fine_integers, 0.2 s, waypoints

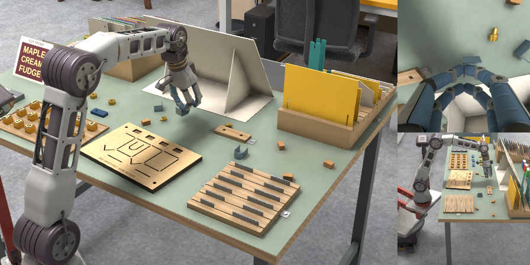R 854 236 896, 23 4 -97, -18 98 0, 0, tips 18 -6 146, 18 7 146, -18 6 146, -18 -6 146. Base. Camera 124 -1143 1758, 41 74 -53, 87 -50 -3
85398,23600,89566,-2621,28913,263,0,1842,-599,14609,1842,734,14587,-1842,571,14556,-1842,-571,14554,0,0,0

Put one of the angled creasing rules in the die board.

82580,21748,91004,-1574,29068,154,56,1842,161,14238,1842,-417,14035,-1842,-471,14064,-1842,469,14062,-9,16,0
